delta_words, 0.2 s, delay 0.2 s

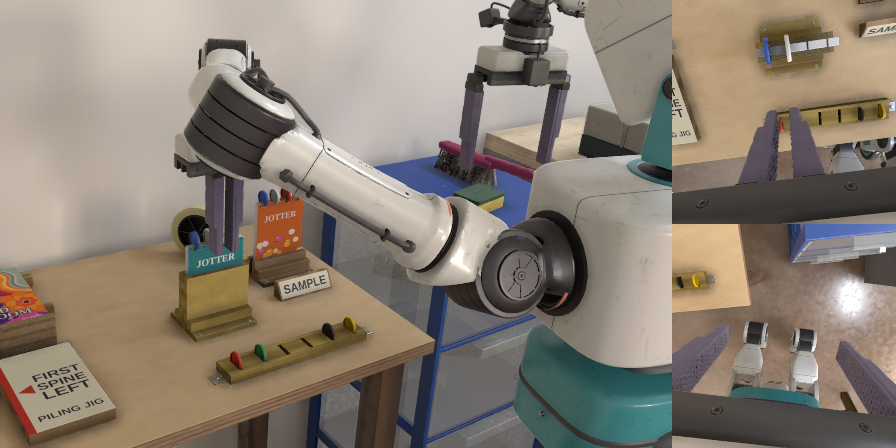R 286 376 1148, 0 100 0, 93 0 38, 128. L -123 496 1034, 0 100 1, 81 -1 59, 13. Base. Camera 671, 3 40 92, 100 -8 0

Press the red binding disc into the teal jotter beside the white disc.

R right 0 tipaway 0 L right 22 down 75 near 48 tipaway 0 open 13 B500500500
